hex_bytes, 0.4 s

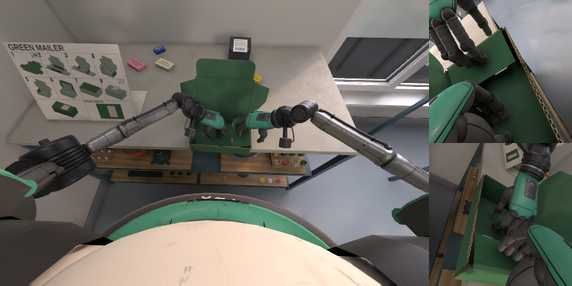R 134 535 313, -3 100 2, -91 -4 40, 63, tips 15 8 124, 21 86 126, 5 87 125, -13 85 122, -27 87 109. L -3 588 350, -4 100 0, -100 -4 -7, 16, tips 15 -31 125, 21 -62 125, 4 -62 125, -12 -62 121, -27 -65 109. Base. Head 2 60. Camera 1386, 0 88 47, 100 0 0

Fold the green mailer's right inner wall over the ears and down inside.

73182F8388508225D6E34828A427807F36A67DB8047377EC8007C88008017BD800800800800800800800BAD800800800800800800800800800800800800800800800800800800800800
